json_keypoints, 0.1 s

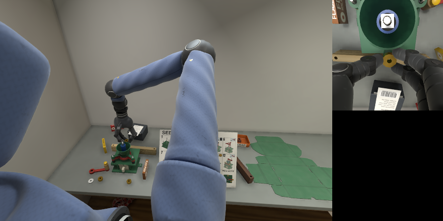R 687 141 150, 0 -1 -100, -5 100 -1, 13, tips 0 -19 176, 15 18 178, -15 17 178. Base. Camera 10 -239 798, 84 16 -51, 19 -98 -1
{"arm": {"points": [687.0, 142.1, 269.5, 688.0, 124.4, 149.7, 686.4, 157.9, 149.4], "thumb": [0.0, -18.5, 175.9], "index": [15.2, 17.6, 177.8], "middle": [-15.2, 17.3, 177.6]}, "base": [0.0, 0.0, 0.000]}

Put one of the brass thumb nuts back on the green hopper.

{"arm": {"points": [687.7, 140.8, 263.6, 688.4, 130.0, 143.6, 687.4, 150.0, 143.5], "thumb": [0.0, -8.0, 171.7], "index": [15.2, 8.7, 174.9], "middle": [-15.2, 9.4, 174.8]}}
